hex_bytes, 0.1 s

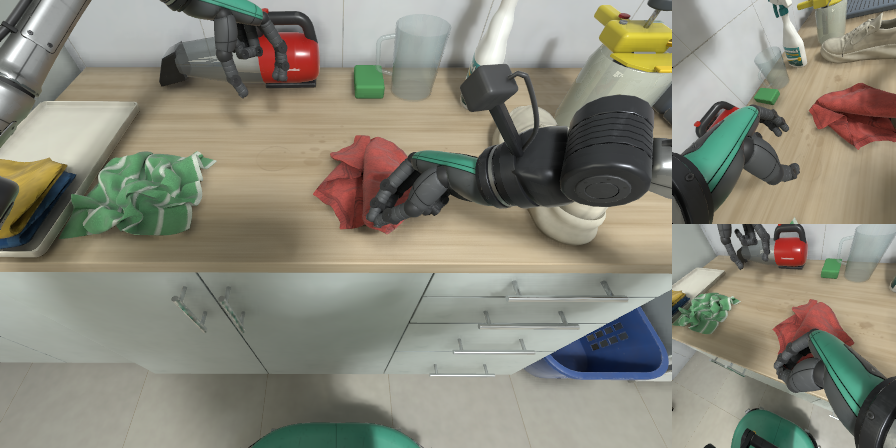R 56 314 246, -62 75 -21, -9 21 97, 0, tips 16 47 122, 24 52 124, 6 54 124, -10 43 56, -22 42 51. L -118 263 482, 18 97 -19, -71 0 -70, 54, tips 15 -12 124, 24 -82 125, 7 -81 125, -10 -40 66, -22 -39 59. Base. Head 0 46. Camera 1293, 0 80 60, 100 0 0

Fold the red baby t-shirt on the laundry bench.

81480E80D800800800FE98008008008008008008008008008008008008008008008008008008008008006FB8008008008008008008008008008008008008008008007F27E5801800800
